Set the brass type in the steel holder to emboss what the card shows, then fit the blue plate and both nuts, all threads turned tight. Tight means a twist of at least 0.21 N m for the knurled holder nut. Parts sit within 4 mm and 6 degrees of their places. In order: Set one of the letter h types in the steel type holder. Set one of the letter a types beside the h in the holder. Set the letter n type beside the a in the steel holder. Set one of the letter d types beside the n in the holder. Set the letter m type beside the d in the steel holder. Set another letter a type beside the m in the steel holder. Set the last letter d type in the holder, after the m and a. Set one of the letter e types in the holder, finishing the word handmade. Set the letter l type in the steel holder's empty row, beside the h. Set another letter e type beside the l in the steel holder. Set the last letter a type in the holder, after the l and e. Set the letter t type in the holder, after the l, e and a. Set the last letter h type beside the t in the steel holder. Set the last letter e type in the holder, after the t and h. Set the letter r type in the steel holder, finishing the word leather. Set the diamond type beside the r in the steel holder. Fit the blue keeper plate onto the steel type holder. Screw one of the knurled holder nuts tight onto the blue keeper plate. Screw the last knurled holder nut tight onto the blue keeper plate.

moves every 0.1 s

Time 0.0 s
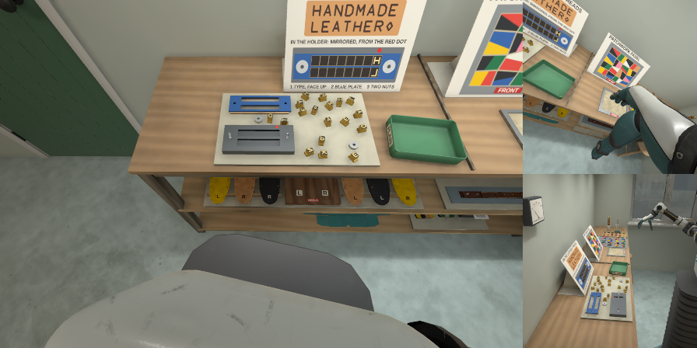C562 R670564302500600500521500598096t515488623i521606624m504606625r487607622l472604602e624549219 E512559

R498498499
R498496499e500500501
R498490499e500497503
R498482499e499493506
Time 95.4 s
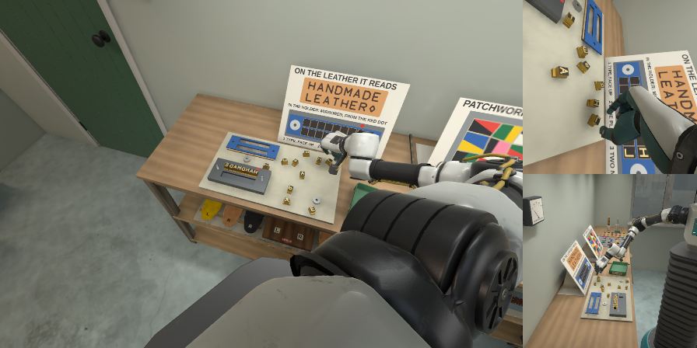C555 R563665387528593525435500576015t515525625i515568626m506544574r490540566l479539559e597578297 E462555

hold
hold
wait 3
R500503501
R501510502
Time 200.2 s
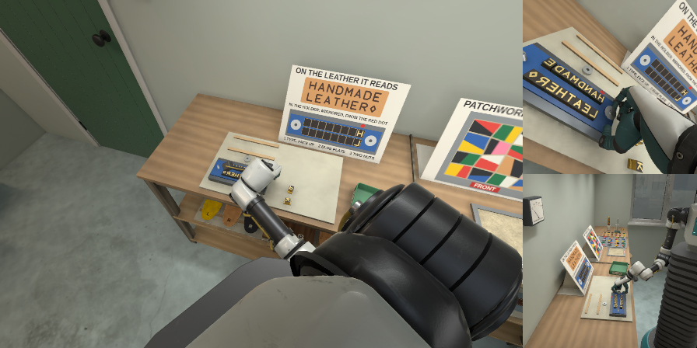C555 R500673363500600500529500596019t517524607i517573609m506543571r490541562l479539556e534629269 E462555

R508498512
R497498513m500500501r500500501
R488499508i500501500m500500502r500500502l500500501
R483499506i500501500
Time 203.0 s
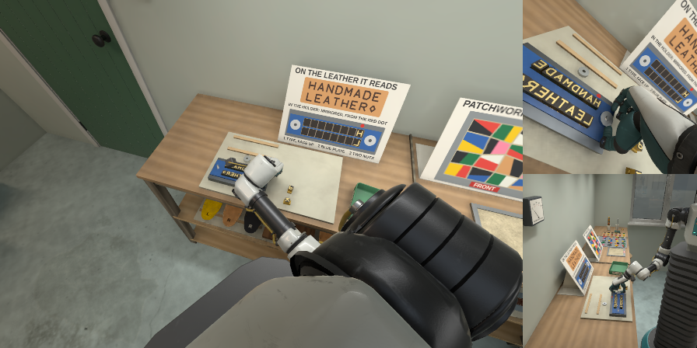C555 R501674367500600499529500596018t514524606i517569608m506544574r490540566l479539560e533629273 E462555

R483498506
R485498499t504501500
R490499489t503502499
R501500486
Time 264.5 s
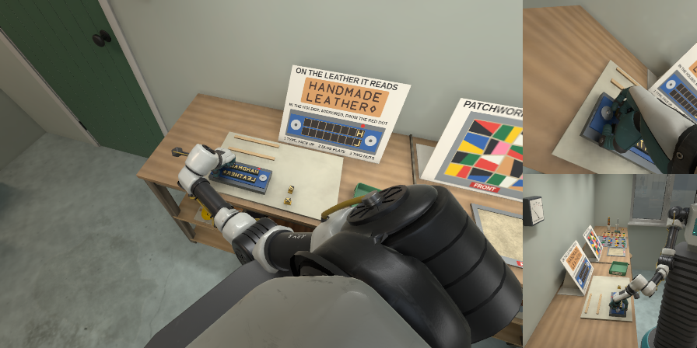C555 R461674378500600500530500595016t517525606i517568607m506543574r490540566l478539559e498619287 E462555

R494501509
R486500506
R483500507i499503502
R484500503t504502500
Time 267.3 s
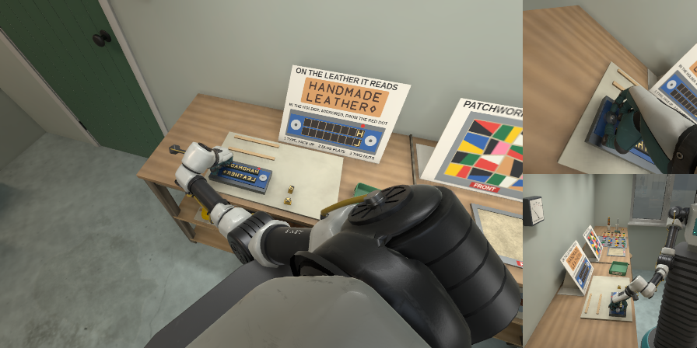C555 R458674379500600501533500595011t514528606i518565607m507543567r490540560l479539554e495616290 E462555

R501501498499522500500
R501501497500522500500
R501501497500522499500t507518492m500501498r500501498l500501499
R501501497500517499500
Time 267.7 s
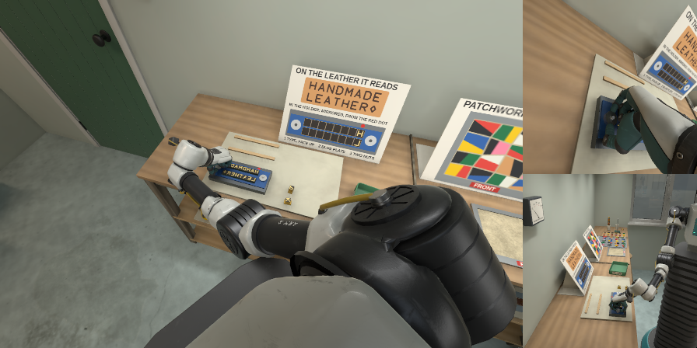C555 R458674379500600500561500579011t512528607i518564607m507544564r490541557l478541552e489611294 E462555

hold
R501501497500504500500t509518492m500501499r500502499l500501499
hold
hold
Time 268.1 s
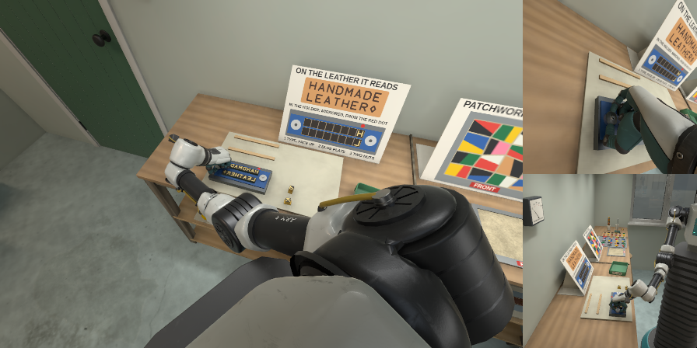C555 R458674379500600501567500574011t512528607i518564607m506545563r490543556l478542551e488609296 E462555

Rt507514494i501487494
Rt502505498i500495498
Rt500499500i500501500r500499500
Rt499496500i500503500
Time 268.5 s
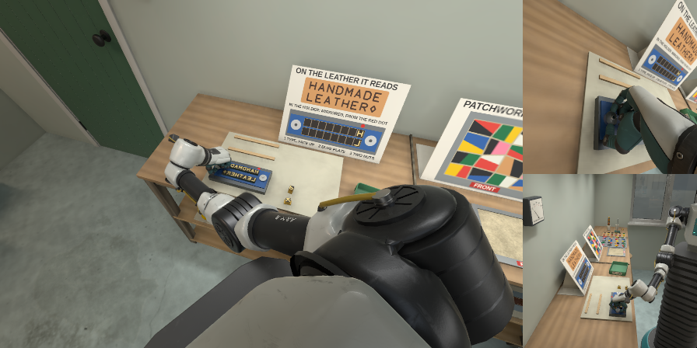C555 R458674379500600501567500574012t512528606i518565607m506545563r490543556l478542551e488609296 E462555

Rt499495500i500504500
hold
Ri500503501
Rt500498501
Ri500502501
Rt500498501i500503501
Ri499503502
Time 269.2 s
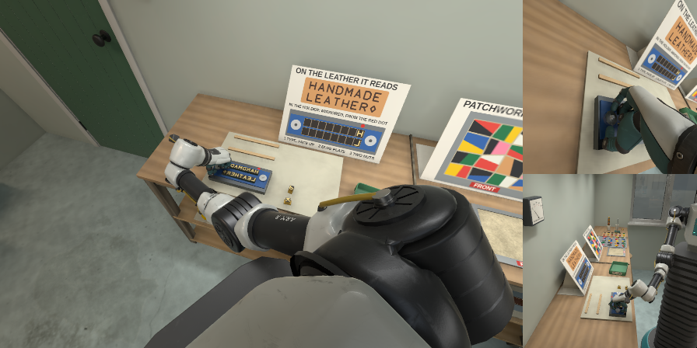C555 R458674379500600500568500574018t511524606i518569607m506545563r490542556l478542551e487609296 E462555

Rt500498502
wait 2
R501500498499492500500t500498501
R501500498499484500500
R501500498500479500500
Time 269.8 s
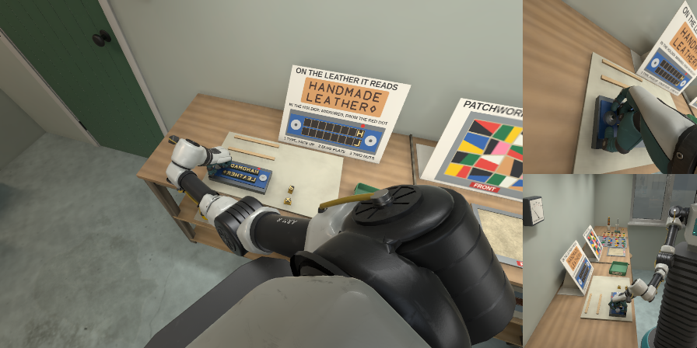C555 R458674379500600500560500580020t511522607i517570608m506545563r490542556l478542551e490611294 E462555

R500500498500479500500i500501501
R500500498500479500500
R500500499500479500500
R500500499500479500500t500500499i501500501
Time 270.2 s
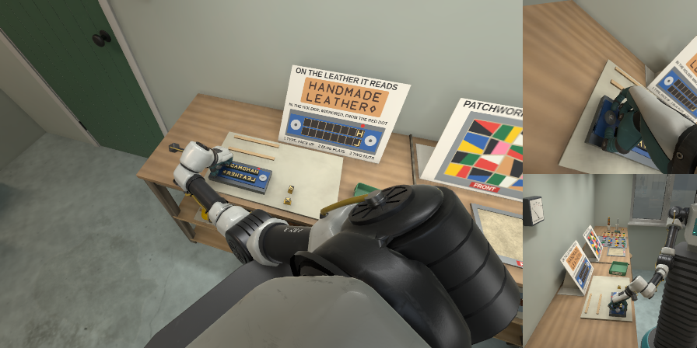C555 R458674379500600500534500594021t511522607i517570608m506545563r490542556l478542551e495617289 E462555

R500501499500479500500t500501499
R500500499500479500500
R500500498500479500500t506506500i500495501m500498512r500498510l501497509
R499500498500479500500t506510500i499495500
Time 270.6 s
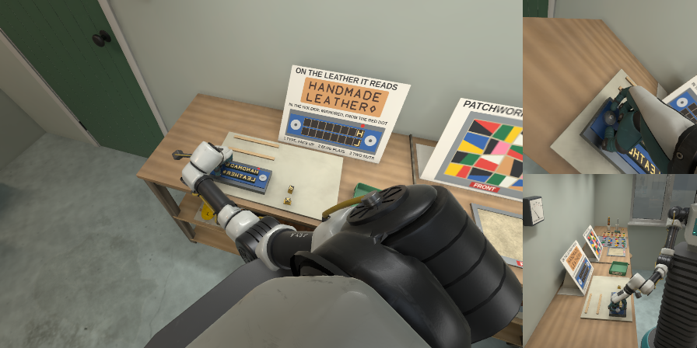C555 R458674379501600500506500600017t513524607i518568608m507544566r491541558l478541553e500620287 E462555

R499501498500480500500t504504500i499495500
R499501498500487501500t501497499i500499499
R499501498500496500500t501503497i501493497m500501499r500500499l500500499
R499501498500507500500t501511495i502488494m500500497r500500497l500500497
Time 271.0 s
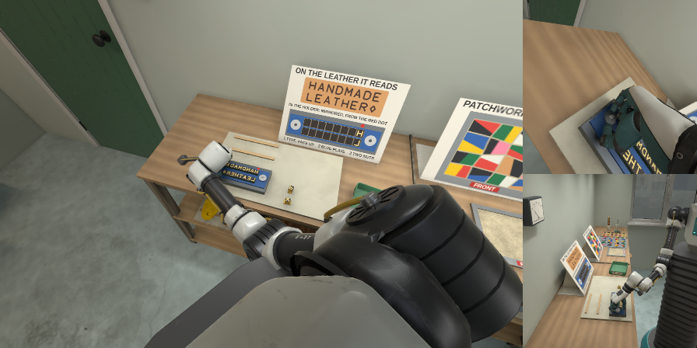C555 R458674379500600500488500599013t517527606i518565607m507543574r490540565l479539559e503621286 E462555

R499500498500515500500t502516494i503484492m500500497l501500497
R499500497500519500500m500500497r500500497l501501497
R500500497500521500500t504516494i504483492m500500497r500500497
R500501498499521500500t505516493m500500497l500500498
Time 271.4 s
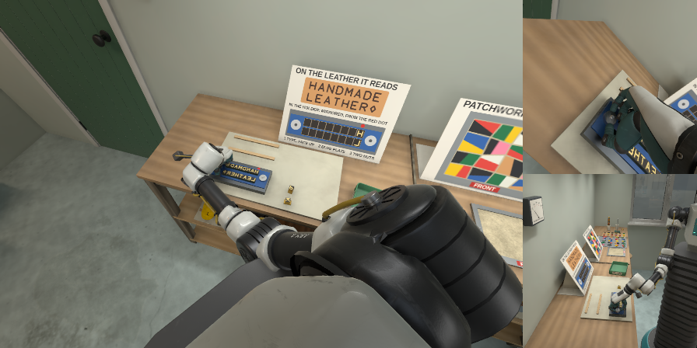C555 R458674379500600500511500599011t515528606i520565607m507543570r491540561l479540555e499619287 E462555

R499501498499521500500i501482491m500500497r500500497l500500498
R497501498500521500500
R497501499500522500500t505517492m500500497r499501497l500501498
R497501499500521500500
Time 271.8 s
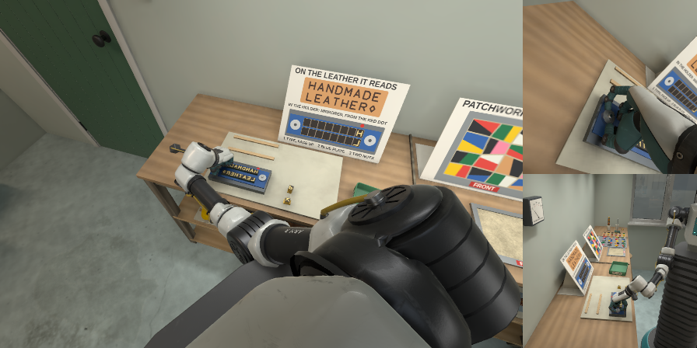C555 R458674379500600500536500593009t514528606i530562607m507544567r491540559l479540553e494616290 E462555

R497501499500521499500t508516492i491484490m500500497l500501498
R498502500500521499500
R500502499500520499500t512515491m500501498r500502499l500501499
R503502497500514499500t514514491i500482489
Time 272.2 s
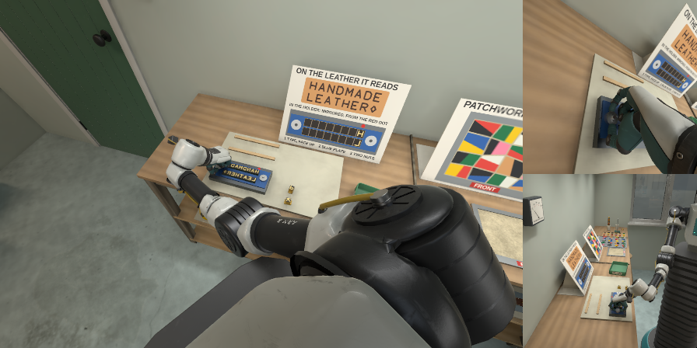C555 R458674379500600500563500578009t507530607i520566609m507544563r490541557l478541551e489610295 E462555

hold
Rt517514492i500483490m500501500
Ri497482489
R502502499499502500500t515516491i497481488
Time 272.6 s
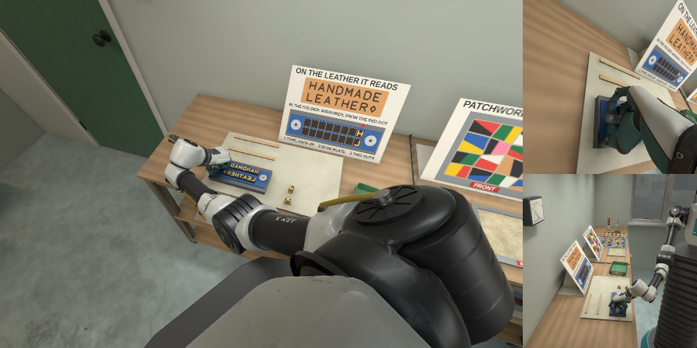C555 R458674379500600501566500575010t510530607i524565608m507545563r490543556l478542551e488609296 E462555

R502502498i499481489
Ri501482490
Rt506509496i501491496
Rt499500500i502500500
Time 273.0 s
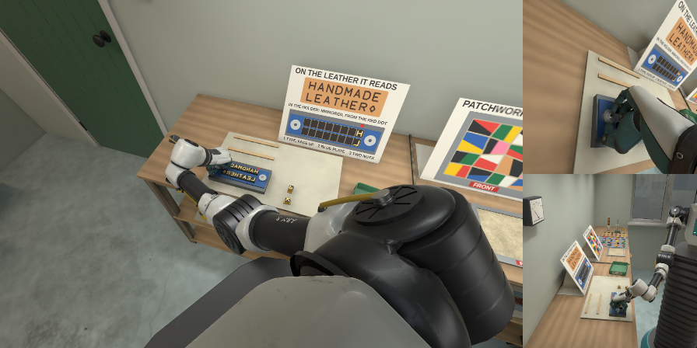C555 R458674378500600500566500575011t515529607i518564608m507545563r490543556l478542551e488610296 E462555

Rt498498500i501503501
R498501501t498495501i501505501
Ri501505501
Rt500497500
